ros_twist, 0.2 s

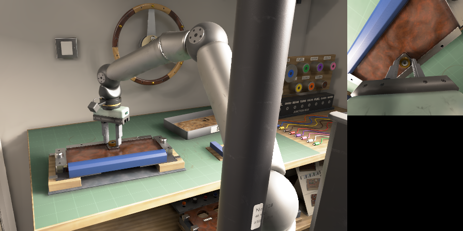R 620 127 925, 0 0 -100, 71 71 0, 37. Base. Camera -287 352 1333, 84 -43 -32, -44 -90 2

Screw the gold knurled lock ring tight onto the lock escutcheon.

twist: {linear: {x: 0.000, y: 0.000, z: 0.002}, angular: {x: 0.00, y: 0.00, z: 1.51}}
gripper: {position: 0.000}
cmd_vel: {linear: {x: 0.000, y: 0.000}, angular: {z: 0.00}}
